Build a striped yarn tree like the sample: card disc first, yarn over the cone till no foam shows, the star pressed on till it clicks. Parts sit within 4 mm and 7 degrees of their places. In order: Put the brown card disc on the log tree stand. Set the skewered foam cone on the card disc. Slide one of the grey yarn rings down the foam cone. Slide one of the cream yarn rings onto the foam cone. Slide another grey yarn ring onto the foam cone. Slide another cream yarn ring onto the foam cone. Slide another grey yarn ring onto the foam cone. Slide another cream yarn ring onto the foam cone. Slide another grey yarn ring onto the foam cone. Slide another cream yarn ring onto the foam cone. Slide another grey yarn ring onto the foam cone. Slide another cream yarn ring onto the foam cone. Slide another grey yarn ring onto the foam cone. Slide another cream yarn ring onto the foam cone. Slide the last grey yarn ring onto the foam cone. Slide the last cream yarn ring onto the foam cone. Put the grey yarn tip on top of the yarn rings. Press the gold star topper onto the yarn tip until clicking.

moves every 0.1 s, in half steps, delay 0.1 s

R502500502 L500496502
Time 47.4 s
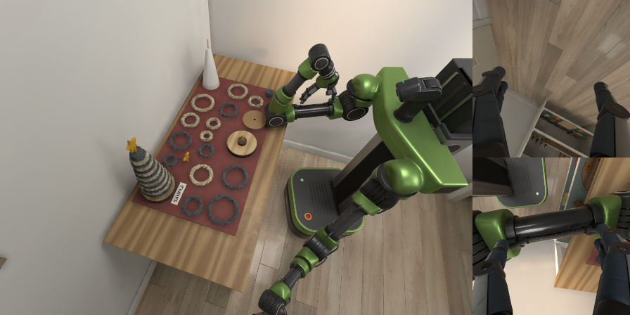C560 R596692446500600500400500498126t500425646i512574647m488574647e551717444 L535800222467588465594533495126t500575645i512426647m488426647e598772297

R502498502
R502492502e500496500 L500490502e498490500
R502482502e500486500 L502480500e500482500
R503472503e500474502 L502468500e500470500
R503462503e500464502 L502458500e500460500
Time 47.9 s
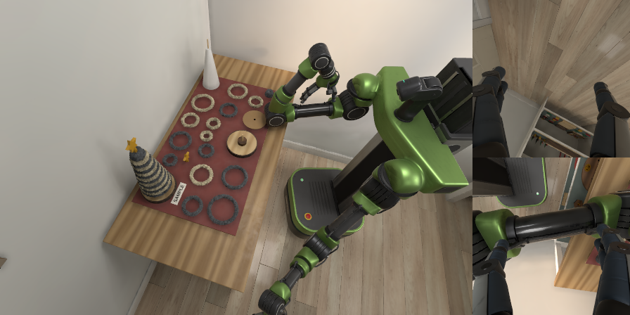C560 R596690446500600500400500498126t500425646i512574647m488574647e551715444 L535798222467588465594533495126t500575645i512426647m488426647e598770297

R503452503e500454502 L502448502e500450500
R502442502e500444500 L500440502e498444500
R502432502e498434500 L500430502e498440498
R502430502e498434500 L500430502e498440498
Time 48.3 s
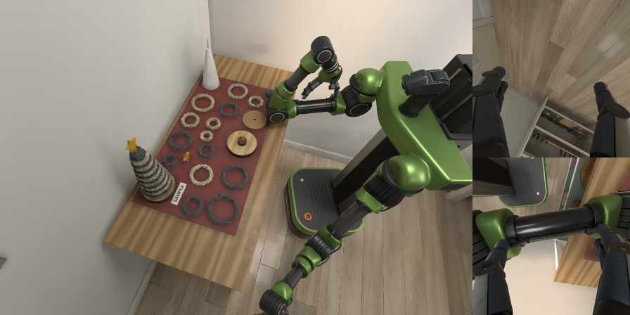C560 R596682446500600500400500498126t500425646i512574647m488574647e550707444 L535790222467588465594533495126t500575645i512426647m488426647e598762297

R502434502e500438500 L502432502e498440498
R502438502e500440500 L502436502e498440500
R502442502e500446500 L502440502e500440500
R500440502e500442500 L502438502e498440500
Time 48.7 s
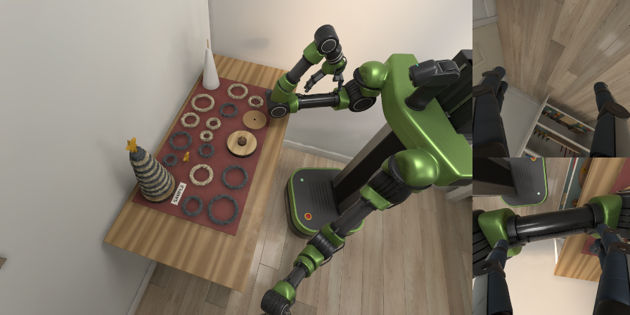C560 R596672446500600500400500498126t500425646i512574647m488574647e550697444 L535780222467588465594533495126t500575645i512426647m488426647e597753297

R500442502e500446500 L502440502e498440500
R502440502e500444500 L502438502e498440500
R503442503e500446500 L500440502e498440500
R503444503e500446500 L500440502e498440500
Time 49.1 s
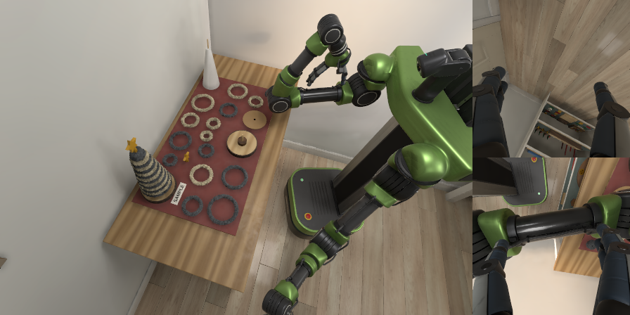C560 R596663446500600500400500498126t500425646i512574647m488574647e550688444 L535771222467588465594533495126t500575645i512426647m488426647e597744297

R503442503e500444500 L500438502e498440500
R502442502e500444500 L502438502e498440500
R502442502e500444500 L502440502e500440500
R502440502e500444500 L502438502e500440500
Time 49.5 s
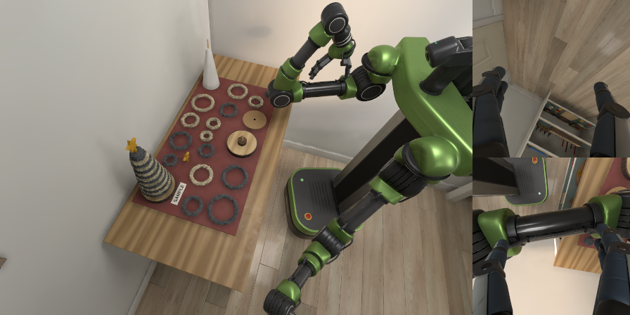C560 R596654446500600500400500498126t500425646i512574647m488574647e550679444 L535762222467588465594533495126t500575645i512426647m488426647e597735297

R502440502e500444500 L502440500e498440500
R503442503e500446500 L500440500e498440500
R503440503e500444500 L500438502e498440500
R503442503e500446500 L500440502e498440500
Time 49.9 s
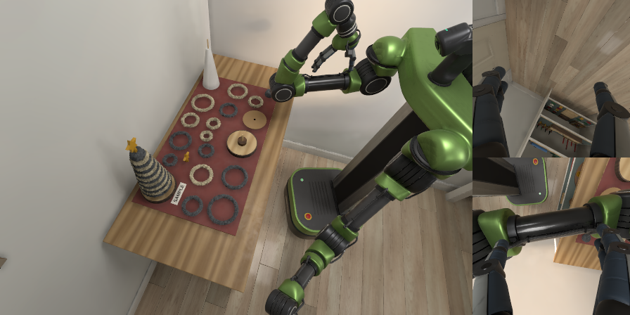C560 R596645446500600500400500498126t500425646i512574647m488574647e550670444 L535753222467588465594533495126t500575645i512426647m488426647e597726297

R502442502e500444500 L502438502e498440500
R502442502e500444500 L502438502e498440500
R502440502e500444500 L502438502e498440500
R502440502e500444500 L502438502e498440500
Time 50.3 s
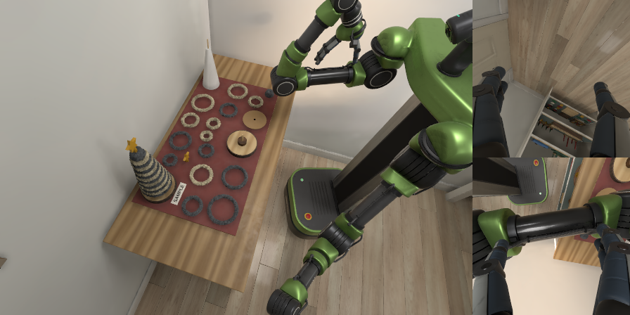C560 R596636446500600500400500498126t500425646i512574647m488574647e550661444 L535744222467588465594533495126t500575645i512426647m488426647e597717297

R503442503e500446500 L502440502e498440500
R503442503e500446500 L502440502e498440500
R503444503e500448500 L502442502e498440500
R502442502e500446500 L502440502e498440500
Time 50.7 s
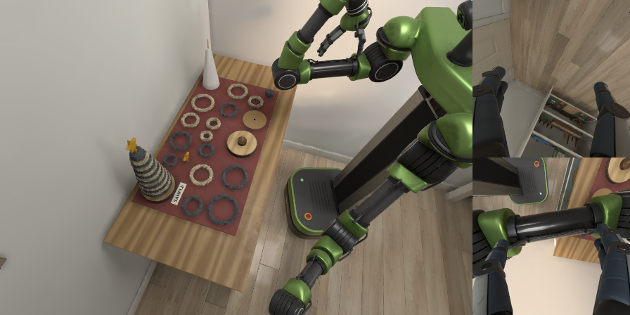C560 R596627446500600500400500498126t500425646i512574647m488574647e550652444 L535735222467588465594533495126t500575645i512426647m488426647e597708297

R502442502e500446500 L500440502e498440500
R502440502e500444500 L500438502e498440500
R503444503e500448500 L500442502e498442500
R503452503e502456502 L502448502e500444502
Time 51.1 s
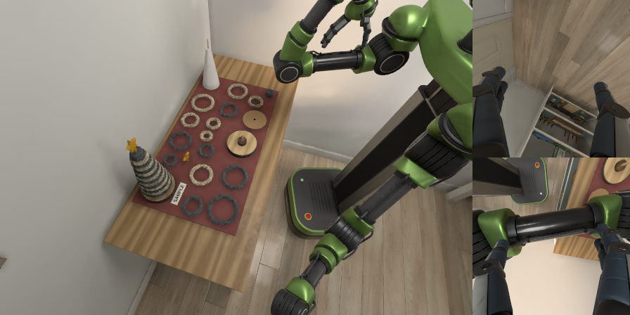C560 R596618446500600500400500498126t500425646i512574647m488574647e550643444 L535726222467588465594533495126t500575645i512426647m488426647e597699297

R503462503e502466502 L502460502e500452502
R503472503 L502470502e500464502
hold
hold
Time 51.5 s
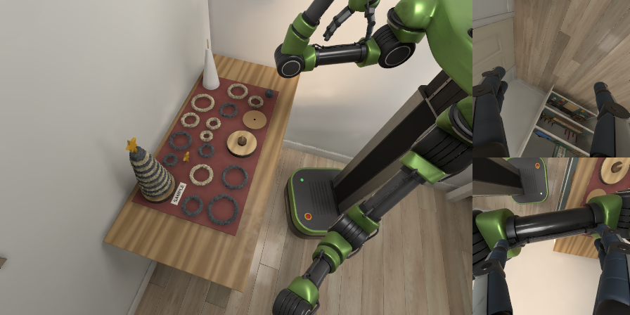C560 R596613446500600500400500498126t500425646i512574647m488574647e551638444 L535721222467588465594533495126t500575645i512426647m488426647e598693297

hold
hold
R500500500508492490500 L492492512496498509500
R496502499518484478500 L482488522492494520500
R489506496532472460500 L471482537487490534500
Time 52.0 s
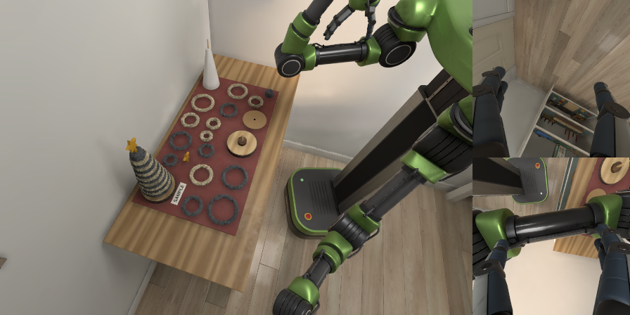C560 R596613446502600502400502496126t500425646i512574647m488574647e551640441 L534721222466587464594535495126t500575645i512426647m488426647e598694298

R483508497544464450500 L463476549485486542500
R476510501556458445500 L461468557486484548500
R473512506562456446500 L462462561488484550500
R464512512566454447500 L466456562494484550500
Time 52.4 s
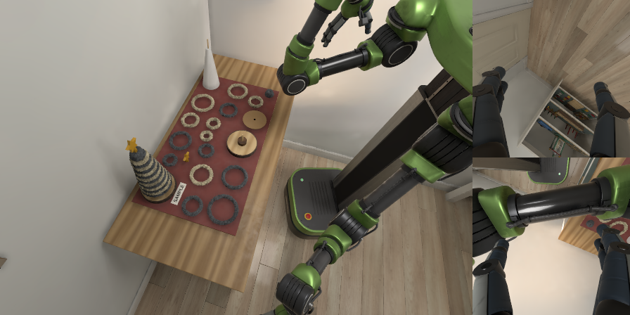C560 R594614446524593527406530482126t500425646i512574647m488574647e559656425 L528717229451575455584554498126t500575645i512426647m488426647e603701305

R459514517569452448500 L469452564497484552500
R452512523570452452500 L473450563503484551500
R446512526568452455500 L477450562506484548500
R439512529566450457500 L478450560510484545500
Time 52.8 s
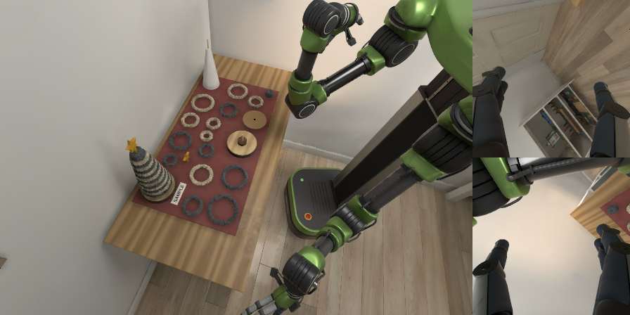C560 R588616449535568565424561478126t500425646i512574647m488574647e572675417 L522710238438559449567574504126t500575645i512426647m488426647e607705312

R431512533566448457500 L480450560514486544500
R424514537566448455500 L480450560515486542500
R418514538566446455500 L482450559519486541500
R411518542564446454500 L482452559523486540500
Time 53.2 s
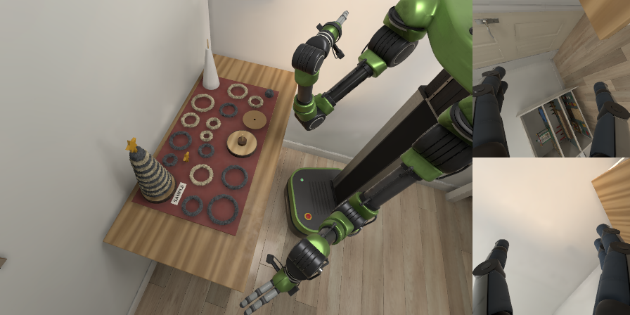C560 R578617454528537589443580485126t500425646i512574647m488574647e583689418 L519704245430548447550586513126t500575645i512426647m488426647e609707315

R405522543564442454500 L482454559526488537500
R399526544561442450500 L482456559530490536500
R397532543557440451500 L484456557532490534500
R396538541552440448500 L484460557533492532500
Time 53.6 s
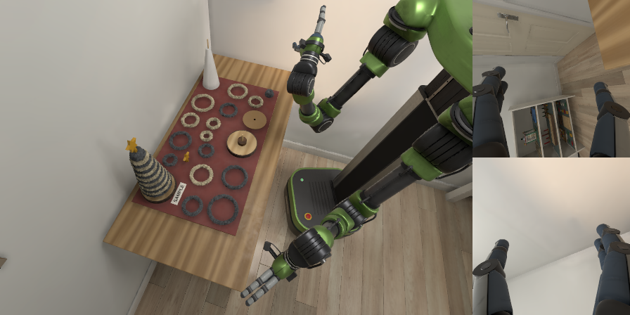C560 R561619461500495600470595505126t500425646i512574647m488574647e605708432 L515696255425540448528592529126t500575645i512426647m488426647e611709317

R397544536548440447500 L484462557536494527500
R403550533546440445500 L484464561538496525500
R412554527546440445500 L485464563541496522500
R423556521547444443500 L486466566543498521500
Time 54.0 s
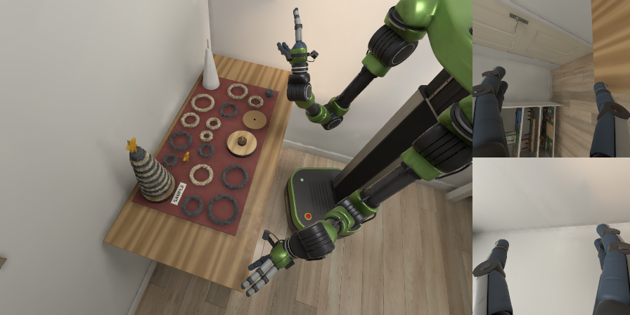C560 R544625466466474590492597525126t500425646i512574647m488574647e624716443 L512690264421538452513587547126t500575645i512426647m488426647e610709318

R434556514549448442500 L488468568545500519500
R444558508549452440500 L490470570544502515500
R451562502550456438500 L493472571546504513500
R458564497549460440500 L497474572545506511500
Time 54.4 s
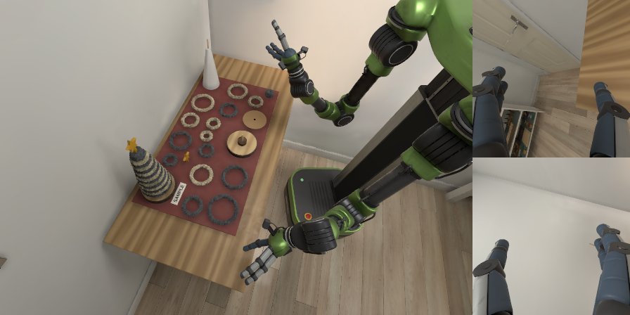C560 R532634467435469569510586549126t500425646i512574647m488574647e640718450 L510685275417540460504575566126t500575645i512426647m488426647e609708318

R463568491547462441500 L499476572543506509500
R467574489543464442500 L505478571540508506500
R469580488538464441500 L507480572540510504500
R473586487536464441500 L514482573539510502500
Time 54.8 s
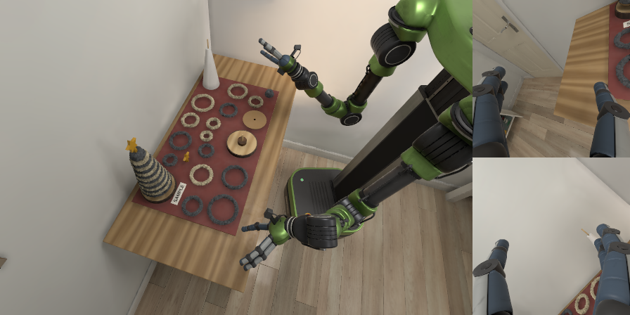C560 R526644465415477547522566572126t500425646i512574647m488574647e648718450 L510682286414544473504558581126t500575645i512426647m488426647e609708318

R476584485533462442500 L518482576537512502500
R483582479529458445500 L523484577537512500500
R488578474527452445500 L527484580537514500500
R498572470526448447500 L532484583536514498500
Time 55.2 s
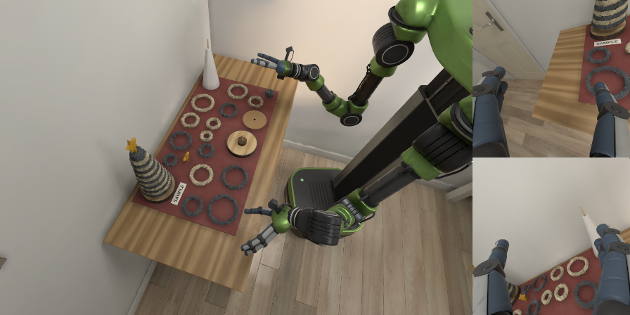C560 R521657462403498526522545587126t500425646i512574647m488574647e646718450 L512680298413547487508540591126t500575645i512426647m488426647e610709319

R503566467528444449500 L539484586536514496500
R512558471531442452500 L543484587534516497500
R517550476534440456500 L548484588534516495500
R524542487538440459500 L554486589532518495500
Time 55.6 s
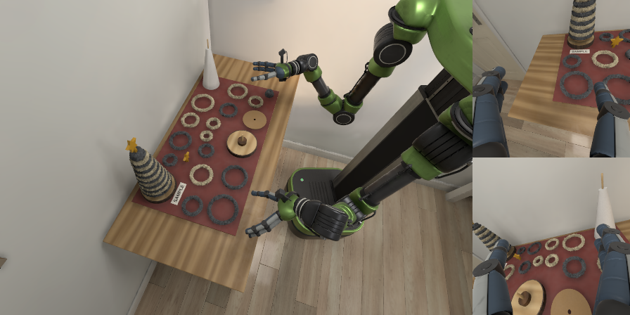C560 R521668456402522499505527596126t500425646i512574647m488574647e636718453 L517678311413549502515522596126t500575645i512426647m488426647e613711321

R526534498541442463500 L558486588532518495500
R529524510542446466500 L558486582527518494500
R526516517537454472500 L554488570523516495500
R519508514526468480500 L539492547518510496500
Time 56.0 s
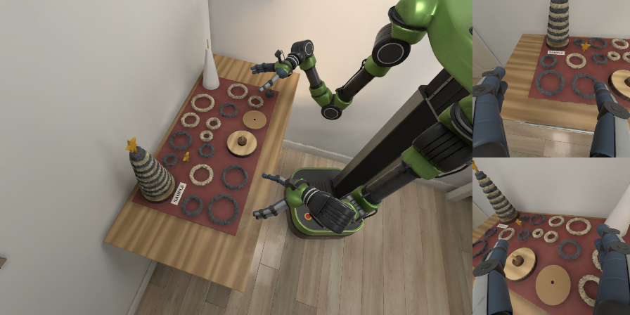C560 R524673455410540479482510598126t500425646i512574647m488574647e625716459 L524676323415550516523508597126t500575645i512426647m488426647e617712324

R512504510 L524496526510506498500
hold
L505498503
hold
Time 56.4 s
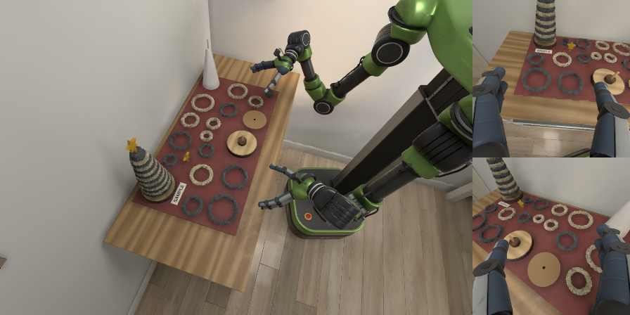C560 R527675457418550473469501595126t500425646i512574647m488574647e617713464 L529675329417550524528501596126t500575645i512426647m488426647e619713325

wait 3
L502498500
R504496499
hold
L504498499
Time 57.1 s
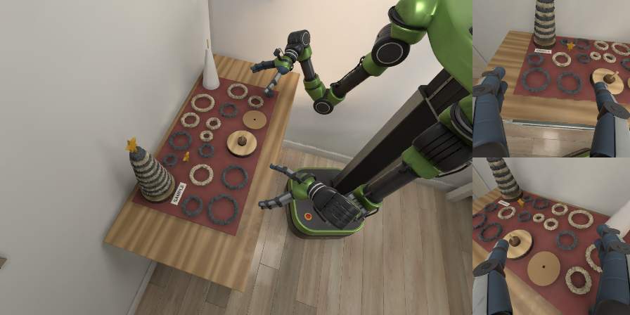C560 R527675457418550473469501595126t500425646i512574647m488574647e617713464 L529675329417550524528500596126t500575645i512426647m488426647e619713325

hold
hold
B501503496
R502500500 B504513483
B508526465
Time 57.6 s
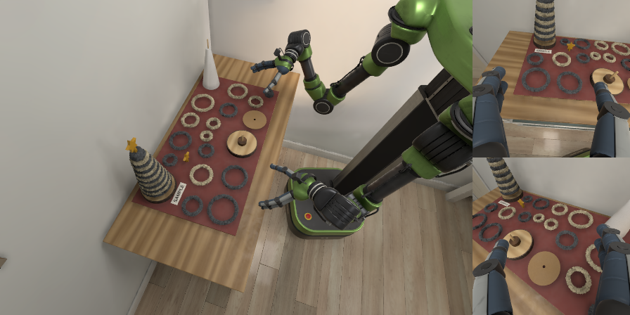C560 R527675457417550473469501595126t500425646i512574647m488574647e617713463 L529675330417550525529501596126t500575645i512426647m488426647e617713324

B513538448
L498502490 B516546438
B518549433
B517547436
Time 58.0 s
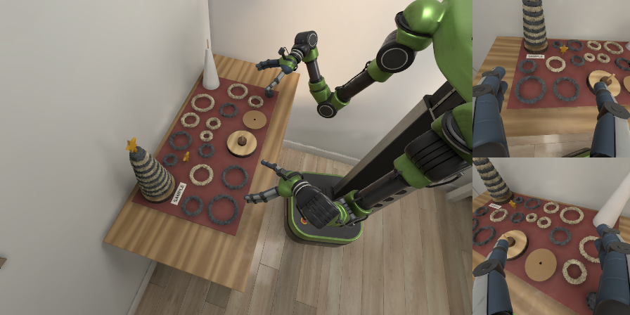C560 R532675461414550486484500599126t500425646i512574647m488574647e623713452 L515675335422550537543500590126t500575645i512426647m488426647e600713316

B515539445
B510529459
B505515477
hold
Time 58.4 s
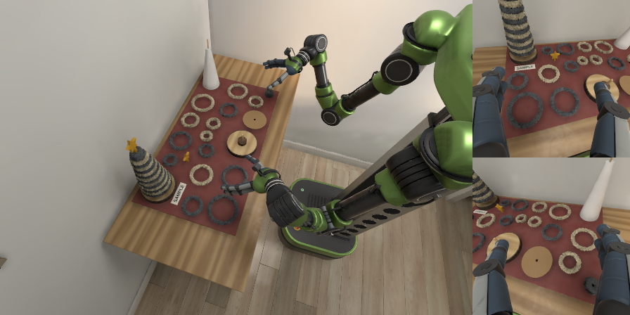C560 R537675464413550499499500600126t500425646i512574647m488574647e626713444 L501675342428550548555500583126t500575645i512426647m488426647e586713311

hold
hold
hold
hold
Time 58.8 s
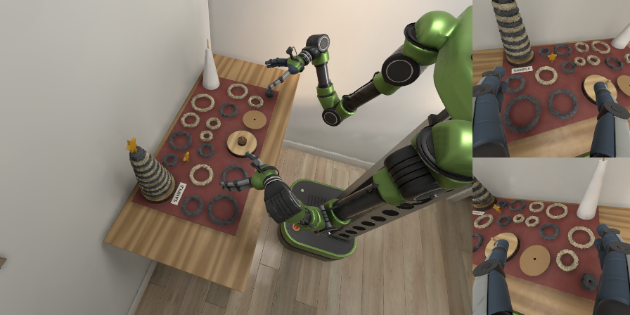C560 R539675465413550499499501600126t500425646i512574647m488574647e626713445 L502675343428550548556501583126t500575645i512426647m488426647e586713312

R499498496
hold
hold
hold
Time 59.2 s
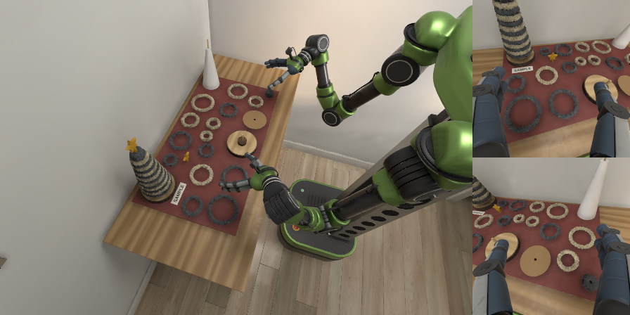C560 R538675465413550499499501600126t500425646i512574647m488574647e626713445 L502675343428550548556500583126t500575645i512426647m488426647e586713312

hold
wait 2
Lt500505497i500495497m500495497
Lt500515492i500485492m500485492
Lt500523485i500477486m500477486
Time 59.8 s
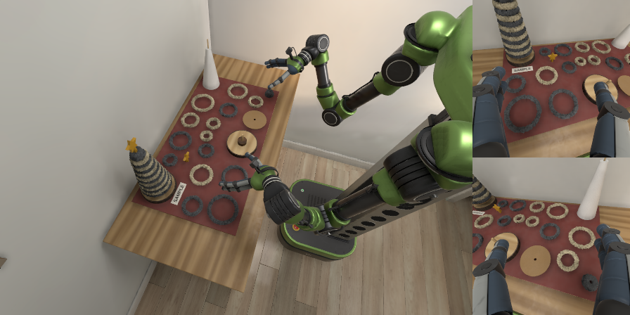C560 R538675465413550499499501600126t500425646i512574647m488574647e626713445 L502675343428550548556500583126t500578644i512424645m488424645e586713312

Lt500523484i500477485m500477485
Li500484488m500484488
hold
hold
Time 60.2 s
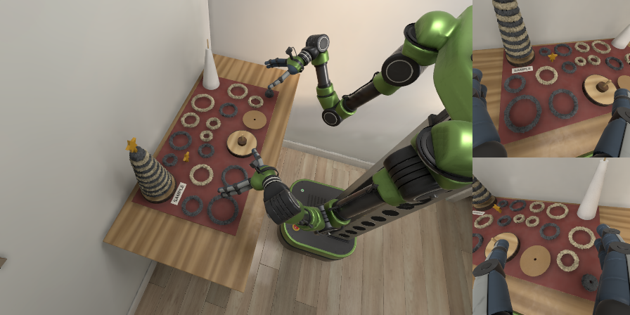C560 R538675465413550499499501600126t500425646i512574647m488574647e626713445 L502675343428550548556500583126t500602628i512400630m488400630e586713312

Li500499499m500499499
hold
Rt500494497i500506497m500506497
Rt500485492i500516492m500516492
Rt500477485i500524486m500524486
Rt500478484i500523485m500523485
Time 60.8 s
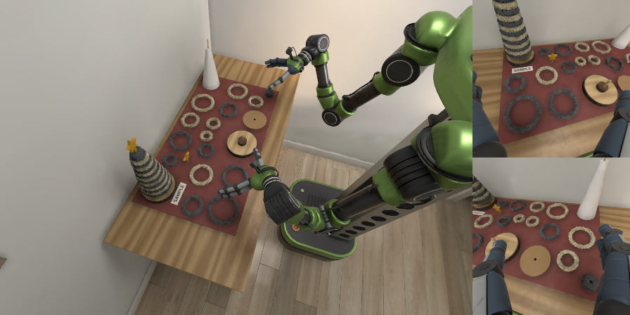C560 R538675465413550499499501600126t500416641i512583642m488583642e626713445 L502675343428550548556500583126t500603627i512399629m488399629e586713312

Rt500485488i500515488m500515488
hold
Ri500503497m500503497
hold
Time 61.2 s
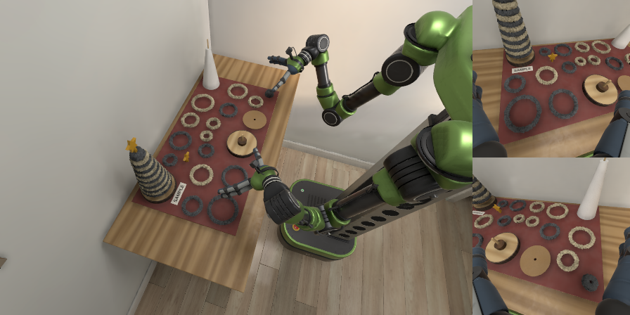C560 R538675465413550499499501600126t500398627i512601629m488601629e626713445 L502675343428550548556500583126t500603627i512399629m488399629e586713312

R501504496t500506504i500494504m500494504
R497524484502504500500t500513509i500487508m500487508
R492552471504510499500t500513509i500487508m500487508
R486582454506516499500t500512509i500488508m500488508
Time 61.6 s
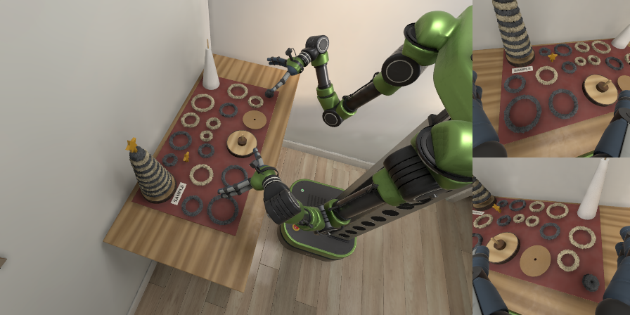C560 R537678463413550501501500600126t500408634i512592635m488592635e628714442 L502675343428550548556501583126t500603627i512399629m488399629e586713312

R481604441506520501500t500512508i500489507m500489507
R479616433506522501500t500511507i500488508m500488508
R479622431506522501500t500508504i500493503m500493503
R479624431506522499500t500503502i500498502m500498502
